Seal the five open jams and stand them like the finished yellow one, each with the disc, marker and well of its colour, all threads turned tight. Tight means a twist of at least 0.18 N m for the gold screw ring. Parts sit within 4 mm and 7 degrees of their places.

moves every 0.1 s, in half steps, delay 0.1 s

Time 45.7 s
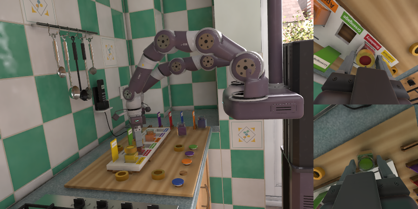C509 R461594594485598510553499585064e530507571 L470587507501600500543500409064e514479487

R502508499501500502460 L502496499500394500500
R502500499501500502460 L502498499500394500500
R504498499500500500460 L502498499500394500500
R504498499500500500490 L502498499500394500500
R504498499500500500490 L502498499500394500500
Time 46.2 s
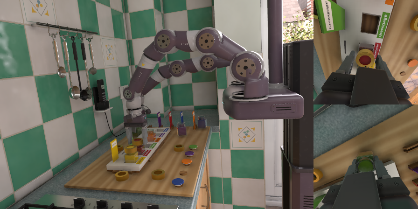C509 R461595594484598510553500585049e530508571 L471587507500600500599500487064e515478487

R504498499500500500490 L502498499500394500500
L502498499499394498500
L501498497499394498500
L501498497500398500500
L502498499500408500500
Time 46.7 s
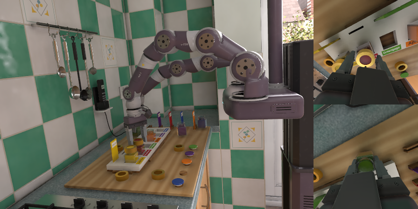C509 R461595594484598510553500585049e530508571 L470587507501600500566500575064e515479487

L502496499500422500460
L502498499500454500460
L502498499500484500460
L502498499500498500490
L502498499500506500490
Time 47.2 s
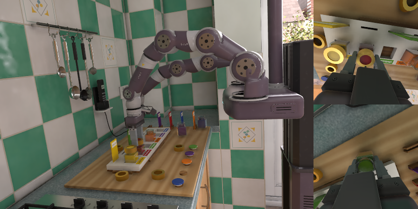C509 R461595594484598510553500585049e530508571 L470587507501600500534500594051e515479487

L502498499500534500490
L502500499500568500500
L502500499500592500500
L502500499500604500500
L502500499500610500500
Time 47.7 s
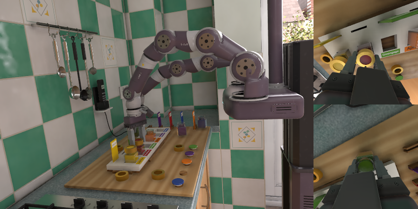C509 R461595594484598510553500585049e530508571 L470587507501600500577500563051e515479487

L504500499500612500500
L504500499500614500500
L502500499500612500500
L502500499500612500500
L502500499500612500500
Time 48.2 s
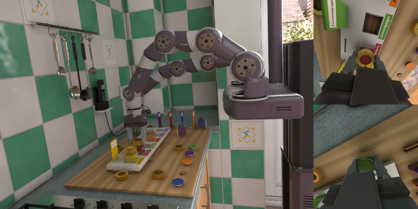C509 R461595594484598510553500585049e530508571 L470587507501600500589499455051e515479487

L502500499500612500500
L504500499500610500500
L504500499500600500500
L504500499500582500500
L501500497500548500500
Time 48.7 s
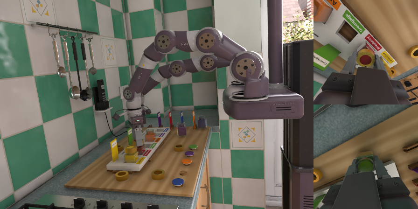C509 R461595594484598510553500585049e530508571 L471587507500600500517500401052e515479487

L501500497500520500500
hold
hold
hold
L503500497500512500500
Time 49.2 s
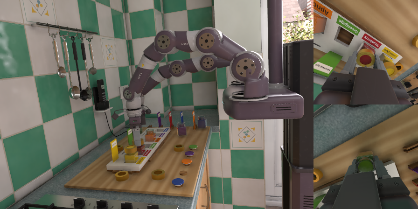C509 R461595594484598510553500585049e530508571 L470587507500600500508500400051e515479487

L503500497500522500500
L503498497500518500500
hold
hold
R505490496 L503498497500504500514
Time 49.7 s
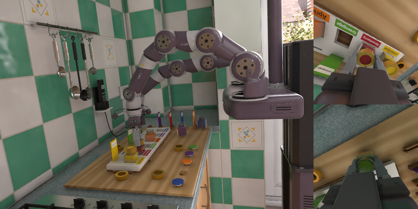C509 R461595594484598510553500585049e530508571 L470587507500600500500500400051e515479487

R505478490500498500500
R506450475 L502488499
R513426456500496500500 L504478499500500500500
R519408430500492500500 L512464492500484500500
R524404406500488500500 L527460485500466500500
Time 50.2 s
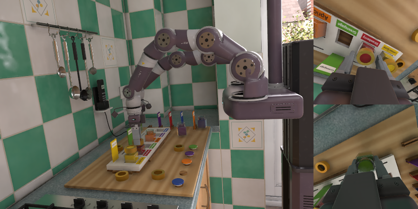C509 R463582585484598510550500587049e531490566 L471583506501600500504500400065e516475487

R529414389500488500500 L543470477500440500500
R530432381499486498500 L556486471500418500500
R529458379499486498500 L561496467500406500500
R529484379497486499500 L563498467500402500500
R528506381498486501500 L565500466499400498500
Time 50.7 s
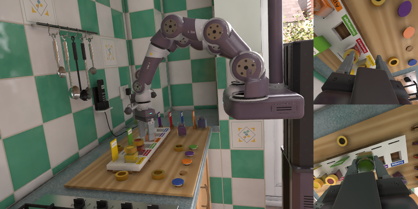C509 R471568554483598508539499592049e537471549 L485579499500600500570500429065e523465483

R529522383498486501500 L566500465499400498492
R527540396498488501500 L565500466500400500500
R524556414500490500500 L565502466500400500500
R517560442500494500500 L565514468501400497500
R510552467498496501500 L565530468501400497500
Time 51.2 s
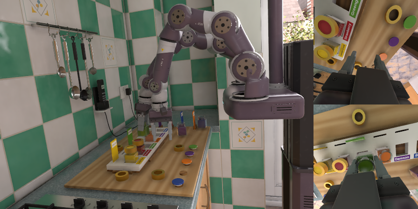C509 R477578531482598507530499595049e537473537 L501580491499600500600501506057e529460480

R504534486 L565548468499400498500
R503516495 L565558468500402500500
R502504499 L561558469500408500500
Re498500501 L556548473500420500500e506542494
Re498498501 L540532480500444500500e523532488
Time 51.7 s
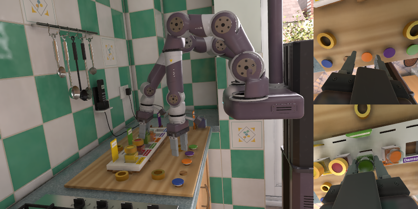C509 R477585528482598505529500596049e535479534 L518594482500600500558500582057e527466480

L522514491500470500500
L509502497500488500500
hold
hold
hold
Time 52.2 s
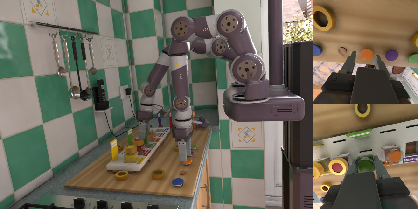C509 R477585528482598505529500596049e535479534 L521597480500600500539500592057e530470478

hold
hold
R504498501
L503498503
hold
R503496501
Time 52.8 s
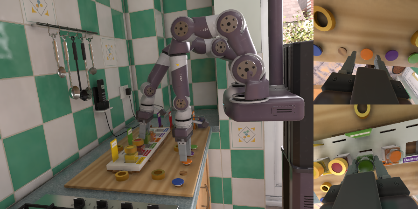C509 R477585528482598505529500596049e535479534 L521597481500600500540500592057e530470478

hold
hold
R503504501 L506508500
R501512502502500499500 L509516501499500498500
R501514502 L507520502
R502514499 L505522503
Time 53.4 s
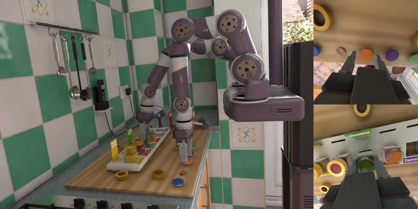C509 R477587528482598506529499596049e534481534 L522600481500600500540500592057e530473479

R503516501 L503516501
R504518501 L503508501501500502460
R504516501 L503502501501500502460
R503512501 L502498499500500500460
L502498499500500500490
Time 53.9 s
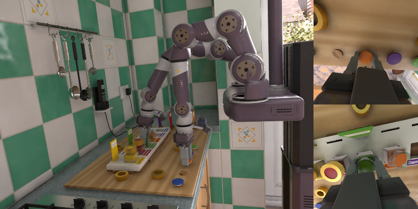C509 R477592528482598506529499596049e533484534 L523603481500600500540500592041e531476479

L503498501500500500490
L503498501500500500490
hold
hold
hold
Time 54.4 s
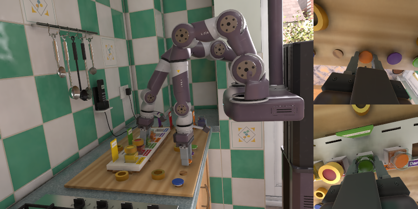C509 R477593528482598506529499596049e533484534 L522603481500600500540500592041e531476479

R502498499500500500513
hold
hold
hold
hold
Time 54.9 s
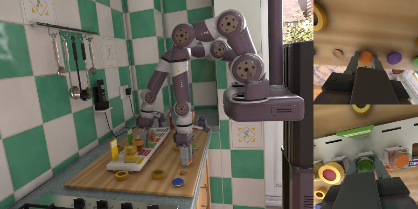C509 R477593528482598506529499596063e533485534 L522603481500600500540500592041e531476479

R504498501
R504494501
R503484501
R503462503
R506432504
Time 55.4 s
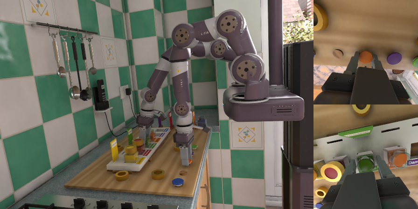C509 R477589528482598506529499596062e534482534 L522603481500600500540500592041e531476479

R517418513 L501494502
R535426529499500498500 L501486504
R554448549499502496500 L496466514500502500500
R576474570498502494500e518470523 L485440530500504500500e483442525
R581492572498502494500 L480432542500506500500
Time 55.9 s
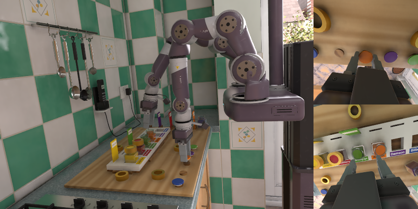C509 R486574536483598505530500596062e541467538 L521598483500600500541500591041e530473479

R568498560498502494500 L477444546500506500500
R556500549 L477456546500506500500
R550500542501500496500 L477460544500506500500
R560500548501502496500 L471464552500508500500
R580498568498502494500 L458470577500512500500
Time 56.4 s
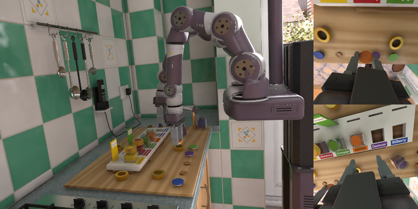C509 R503573552487599504531500595062e549458549 L513583497500600500547500588041e532460486

R594500587498502494500 L447478600500516500500
R600500593498504494500 L442488610500518500500
R602500592499504492500 L442496610503518501500
R601498589499502492500 L440500606503516501500
R602498586499502492500 L441498602503516501500
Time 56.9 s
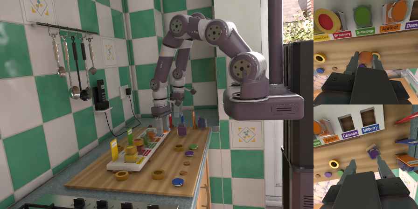C509 R529573576492600502533501594062e560453565 L497581525501600499560500580041e530468499

R603498588499502492500 L442498599503516501500
R604502590499502492500 L448498591503514501500
R603510588499504492500 L459500573503512501500
R594520580 L471500552503508501500
R578536565502502493500 L484500528503504501500
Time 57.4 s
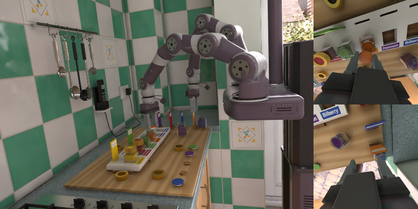C509 R554576600497600499535502594062e573453583 L484581547501600499569500573041e526483508

R557542546 L492500509
R534532527
R516518511501500497500
R507508502
R504500499 L501498497
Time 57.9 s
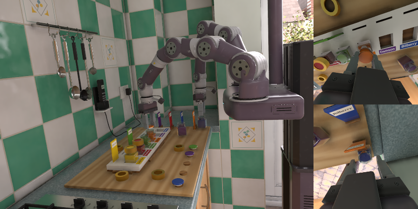C509 R563583607500600500535500594062e575459591 L483581548500600500569500572041e525484509

hold
hold
hold
hold
R499498496 L501498496
L500498494
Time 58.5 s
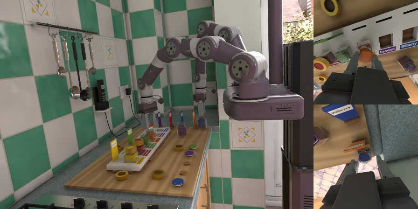C509 R563583607500600500535500594062e575459592 L483581548500600500569500572041e525485509

hold
hold
R501498497
R501500497
R499508496 L501506497
R499518496 L499514498498500501500
